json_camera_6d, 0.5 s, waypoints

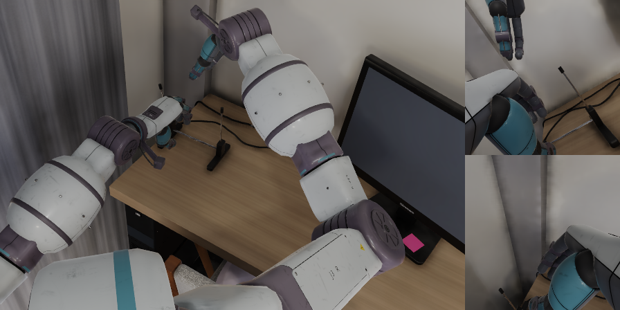R -77 -213 1160, -56 48 68, 34 -62 71, 42, tips 21 27 153, 30 89 155, 6 89 154. L -139 -62 1222, 17 28 95, -43 88 -18, 46, tips 22 -25 153, 30 -91 155, 6 -91 154. Camera 944, 9 -70 -71
{"right": {"position": [-0.077, -0.213, 1.160], "rotation": [-0.757, -0.626, -0.186, 0.337, -0.618, 0.710], "gripper": 0.042, "thumb": [0.021, 0.027, 0.153], "index": [0.030, 0.089, 0.155], "middle": [0.006, 0.089, 0.154]}, "left": {"position": [-0.139, -0.062, 1.222], "rotation": [0.885, 0.380, -0.268, -0.433, 0.883, -0.180], "gripper": 0.046, "thumb": [0.022, -0.025, 0.153], "index": [0.030, -0.091, 0.155], "middle": [0.006, -0.091, 0.154]}}

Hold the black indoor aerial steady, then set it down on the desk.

{"right": {"position": [-0.093, -0.210, 1.172], "rotation": [-0.756, -0.627, -0.186, 0.338, -0.618, 0.710], "gripper": 0.042, "thumb": [0.022, 0.027, 0.153], "index": [0.030, 0.089, 0.155], "middle": [0.006, 0.090, 0.154]}, "left": {"position": [-0.117, -0.059, 1.260], "rotation": [0.885, 0.379, -0.269, -0.433, 0.883, -0.180], "gripper": 0.032, "thumb": [0.022, -0.032, 0.153], "index": [0.030, -0.083, 0.155], "middle": [0.006, -0.083, 0.154]}}
